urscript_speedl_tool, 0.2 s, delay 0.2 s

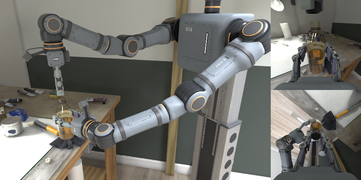R -278 270 711, 0 100 0, -40 0 92, 28. L -277 382 713, -79 0 62, 62 0 79, 57. Camera 1484, 0 36 93, 100 0 0

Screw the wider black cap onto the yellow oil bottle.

speedl(in_tool([0.001, 0.001, 0.001, 0.00, 0.00, 0.00]), a=5) # right
rq_move(255) # right
speedl(in_tool([-0.001, -0.001, 0.002, 0.00, 0.00, 0.00]), a=5) # left
rq_move(147) # left
